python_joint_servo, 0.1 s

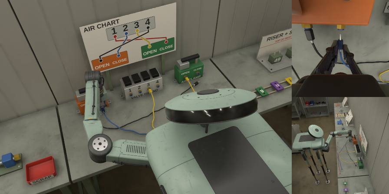R joints -73 100 81 88 -99 -97 -17, 719 262 902, 3 0 -100, 1 -100 0, 14. Torso joints 599. Base. Camera -269 303 1996, 65 -19 -73, -36 -93 -7
arm.servo_j([-1.279, 1.742, 1.414, 1.538, -1.731, -1.700, -0.294])
arm.gripper.move(0.014)
torso.move(0.599)
base.move(0.000, 0.000, 0.000)

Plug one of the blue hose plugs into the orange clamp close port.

arm.servo_j([-1.264, 1.741, 1.416, 1.518, -1.727, -1.702, -0.281])
arm.gripper.move(0.000)
